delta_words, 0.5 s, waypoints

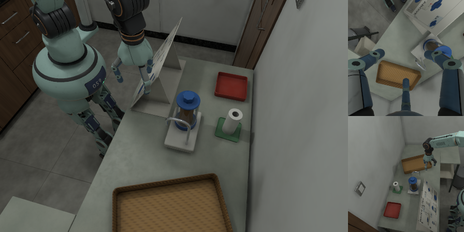R -97 484 466, -1 100 0, 100 1 -1, 93, tips 0 -59 147, 45 26 147, -45 26 147. Base. Camera 828, 2 83 56, 100 -3 0

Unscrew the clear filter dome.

R right 54 down 16 away 7 cw 49 close 29t500517500i488493500m513493500 B500500500
